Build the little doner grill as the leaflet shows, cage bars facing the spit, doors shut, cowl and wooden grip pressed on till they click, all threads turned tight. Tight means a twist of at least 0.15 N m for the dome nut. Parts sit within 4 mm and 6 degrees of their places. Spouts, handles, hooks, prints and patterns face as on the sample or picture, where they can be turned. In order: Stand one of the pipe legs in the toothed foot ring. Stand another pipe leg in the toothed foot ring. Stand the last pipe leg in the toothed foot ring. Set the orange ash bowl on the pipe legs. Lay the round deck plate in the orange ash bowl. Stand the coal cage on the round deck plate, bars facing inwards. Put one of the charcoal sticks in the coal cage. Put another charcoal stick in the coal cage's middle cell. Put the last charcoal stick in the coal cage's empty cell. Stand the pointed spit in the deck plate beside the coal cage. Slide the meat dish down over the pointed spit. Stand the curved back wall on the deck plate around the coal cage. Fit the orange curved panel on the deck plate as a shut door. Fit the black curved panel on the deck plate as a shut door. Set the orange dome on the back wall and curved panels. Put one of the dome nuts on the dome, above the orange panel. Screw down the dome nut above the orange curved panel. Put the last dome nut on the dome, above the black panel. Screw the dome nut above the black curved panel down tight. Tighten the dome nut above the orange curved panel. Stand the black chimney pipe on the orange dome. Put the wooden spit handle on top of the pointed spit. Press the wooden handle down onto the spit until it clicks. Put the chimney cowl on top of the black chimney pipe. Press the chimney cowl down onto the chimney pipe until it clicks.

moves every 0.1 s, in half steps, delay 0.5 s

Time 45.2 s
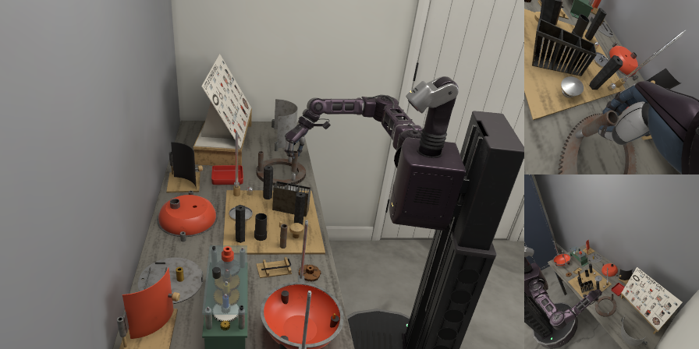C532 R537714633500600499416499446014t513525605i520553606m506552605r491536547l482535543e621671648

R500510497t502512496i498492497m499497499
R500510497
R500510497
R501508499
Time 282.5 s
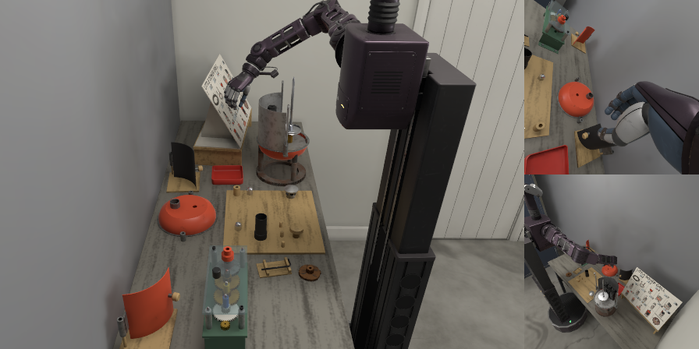C532 R481660620481598499441488420022t513522605i518557605m504557605r490557602l477558592e557583631

R497500492
hold
hold
hold
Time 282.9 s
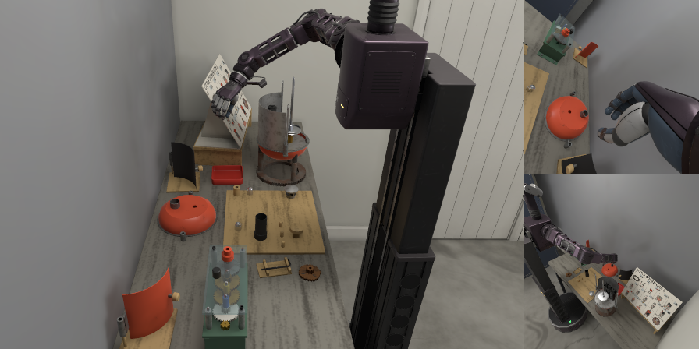C532 R471663607475596492454480413022t513522605i518557605m504557605r490557602l477558592e548590629

hold
hold
B500501506
B500502516
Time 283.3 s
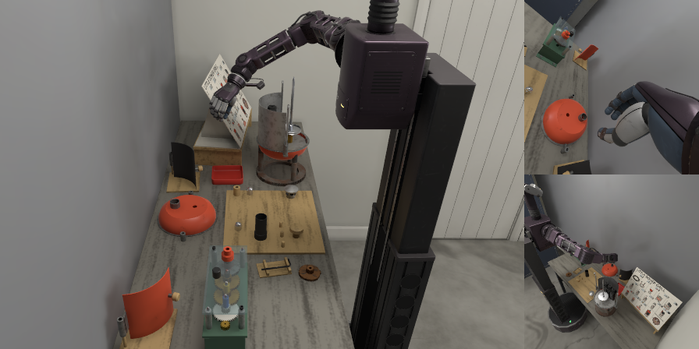C532 R471663605474596490456479413022t513522605i518557605m504557605r490557602l477558592e546592629

B501504529
B501505541
B501506551
B501507560
B501509567
B501510574
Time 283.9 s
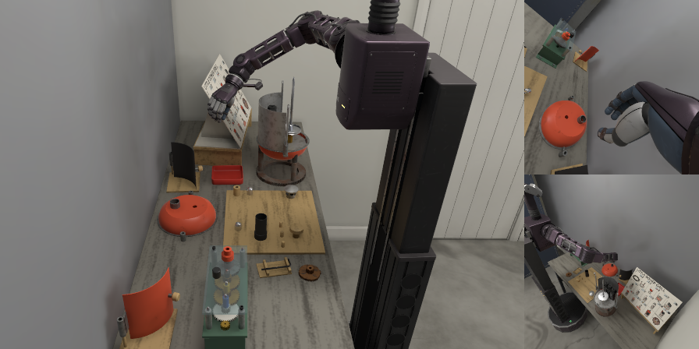C532 R468663602475596489458479412022t513522605i518557605m504557605r490557602l477558592e544592628

B501510577
B502510580
B502510582
B501510581
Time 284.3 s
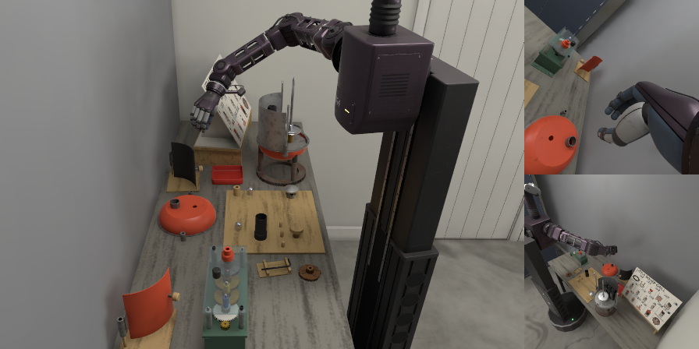C532 R456663580477596486472479406022t513522605i518557605m504557605r490557602l477558592e528592619

B501509577
B501509572
B501508565
B501507557
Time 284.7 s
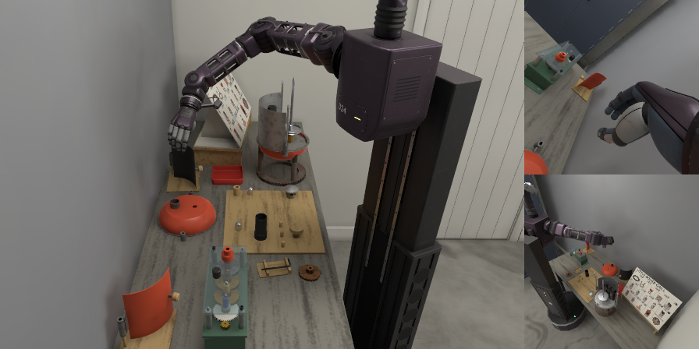C532 R444663546480596481494479402022t513522605i518557605m504557605r490557602l477558592e507592600

B501506548
B501505538
B501503525
B500501513
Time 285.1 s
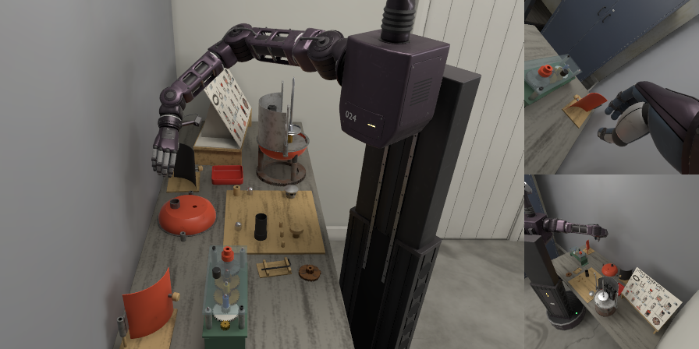C532 R440663511485596477516479403022t513522605i518557605m504557605r490557602l477558592e489592577

hold
hold
hold
hold
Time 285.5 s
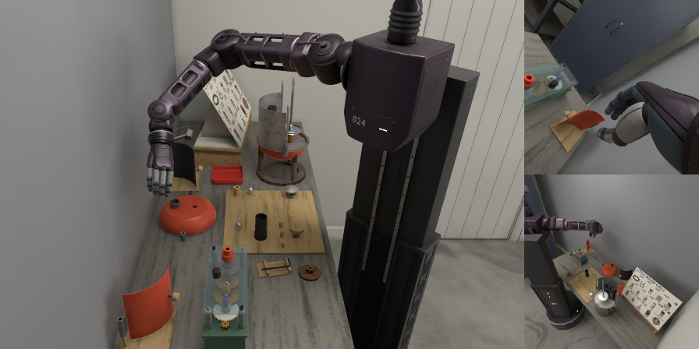C532 R442663490488596475528479406022t513522605i518557605m504557605r490557602l477558592e481592560

hold
hold
hold
hold
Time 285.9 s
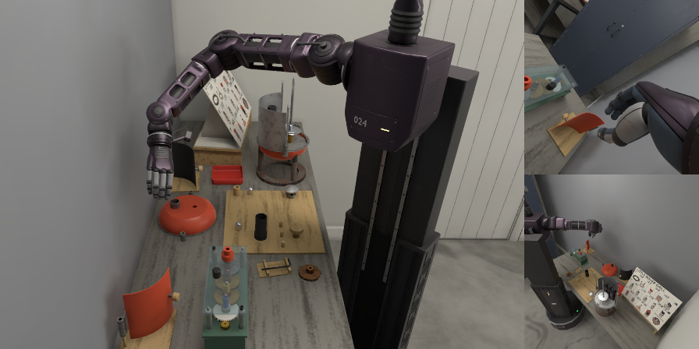C532 R442663488489596475529479407022t513522605i518557605m504557605r490557602l477558592e480592558

R501504499
R503514497e500516500
R503528497e500532500
R501542499e500544500
R501554501e499550496
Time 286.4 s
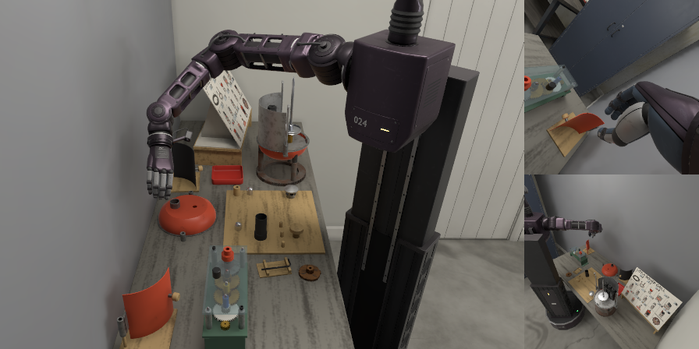C532 R442663488489596475529479407022t513522605i518557605m504557605r490557602l477558592e480592558

R501552499e499548496
R503542497e499542499
R503540497e500542500
R503540500e500544500
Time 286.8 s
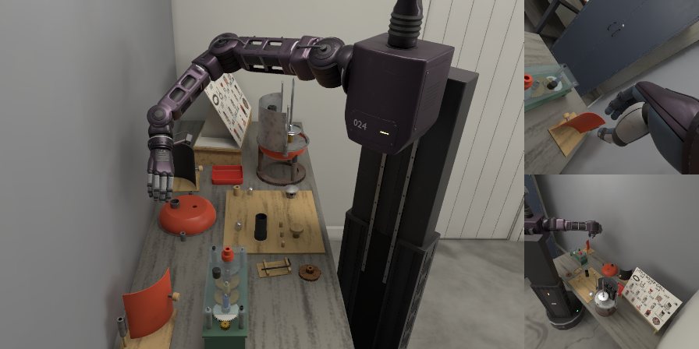C532 R442666488489596475529479407022t513522605i518557605m504557605r490557602l477558592e480595558

R503542500e500542500
R501538499e500542500
R501540499e500544500
R501542499e500544500
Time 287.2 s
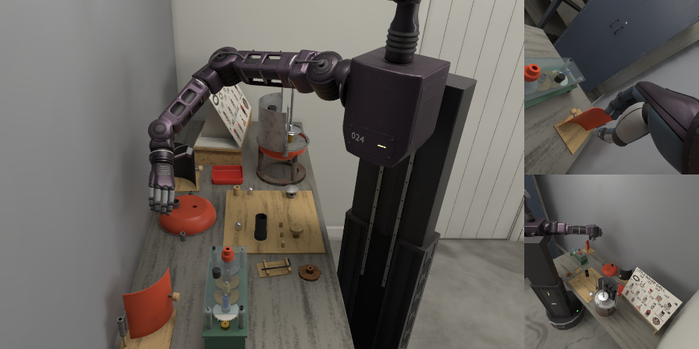C532 R442677488489596475529479407022t513522605i518557605m504557605r490557602l477558592e479604557

R501540499e500542500
R503530497e501538504
Re500522503
hold
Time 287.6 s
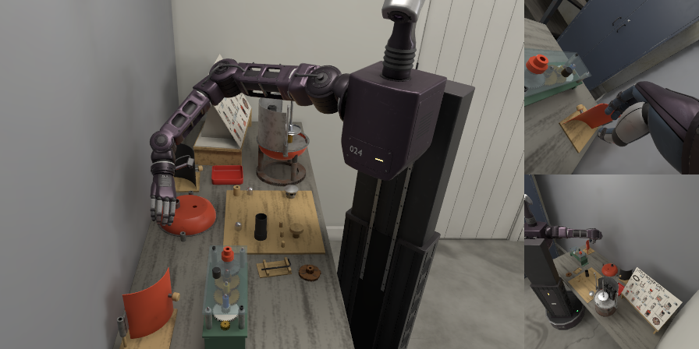C532 R442685488489596475529479407022t513522605i518557605m504557605r490557602l477558592e479613557

hold
R503502500
hold
hold
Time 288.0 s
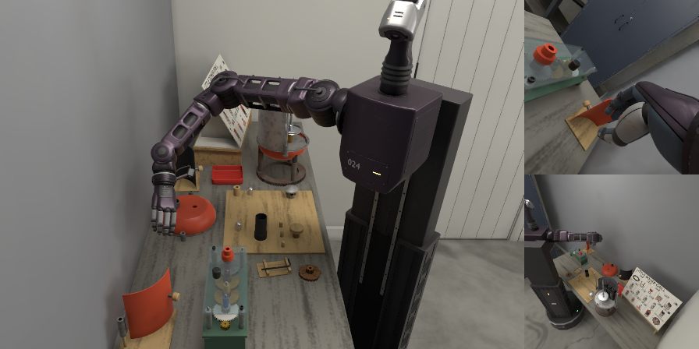C532 R442693488489596475529479407022t513522605i518557605m504557605r490557602l477558592e480621557

R500498483503496500500
R500494463508490500500
R498496436516484499500
R496498417520478497500
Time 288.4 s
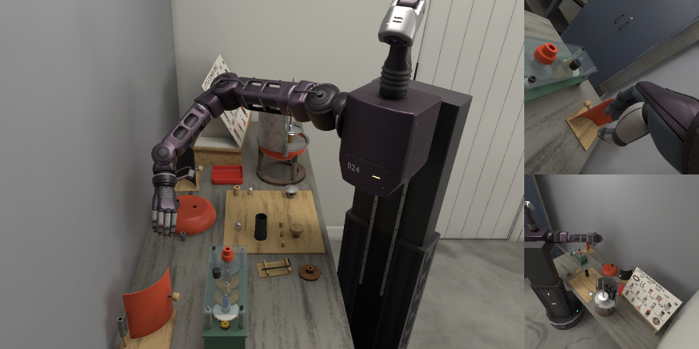C532 R442693488489596475529479407022t513522605i518557605m504557605r490557602l477558592e480622558

R493500402524474499500
R491500393527472501500
R491500390528472503500
R493502391528472503500
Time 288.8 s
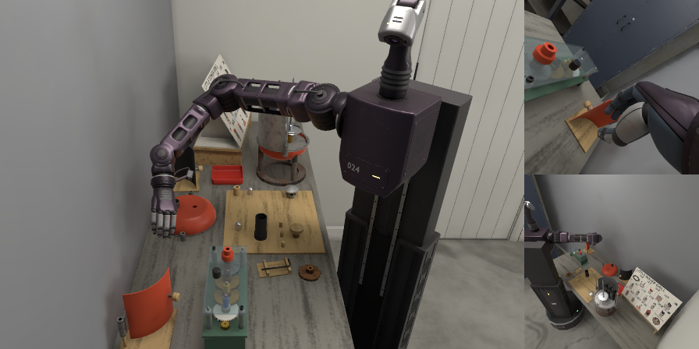C532 R442693485490597477532481407022t513522605i518557605m504557605r490557602l477558592e478623555

R496504402525474506500
R497508418523478506500
R500512449517484506500
R501514476511488506500
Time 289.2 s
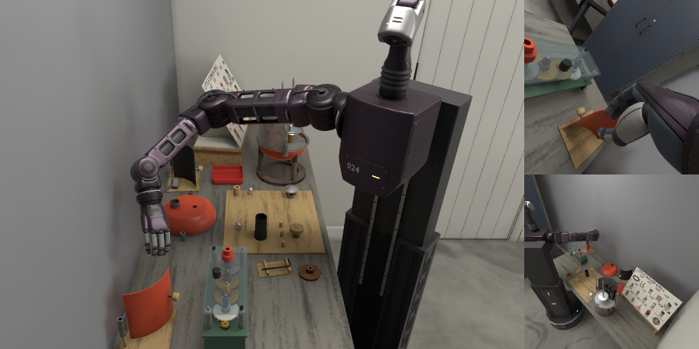C532 R441693467493599491548495412022t513522605i518557605m504557605r490557602l477558592e471628537

R501510493
hold
hold
R503500500
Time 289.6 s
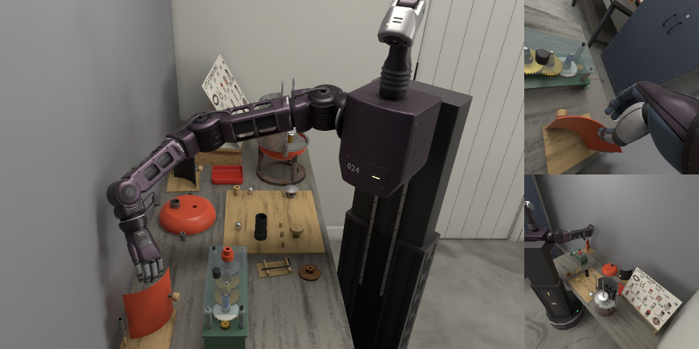C532 R439695448491599508563512423022t513522605i518557605m504557605r490557602l477558592e469631507

hold
R501508501
R496522504501500501500
R494534506
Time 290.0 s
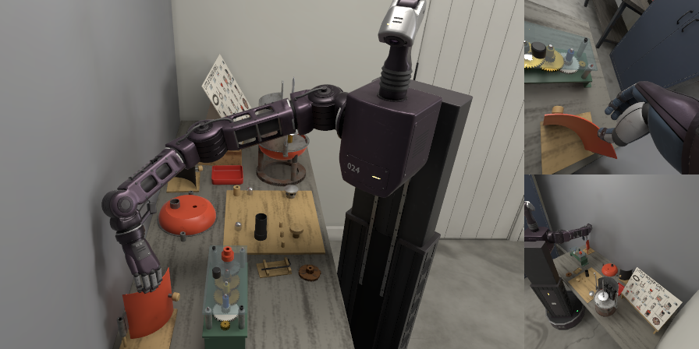C532 R438697445489599513566517427022t513522605i518557605m504557605r490557602l477558592e470632499

R497540503
R501542501
R503538500
R503526500
